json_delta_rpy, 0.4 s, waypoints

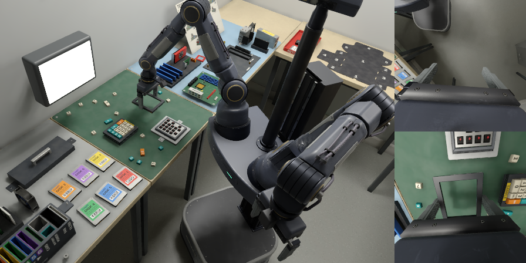R 333 -461 73, 0 0 -100, 83 56 0, 100. L 326 412 358, 0 0 -100, 0 100 0, 110. Base. Camera 708 623 1054, -37 -60 -71, -90 42 11

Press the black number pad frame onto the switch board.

{"right": {"position": {"x": -40.7, "y": 113.3, "z": -0.9}, "rotation": {"roll": 0.0, "pitch": 0.0, "yaw": -1.0}, "grip": 0.82}, "left": {"rotation": {"roll": -0.1, "pitch": 0.0, "yaw": 0.0}}, "base": {"forward": -0.3, "left": 0.0, "turn_left": 0.0}}
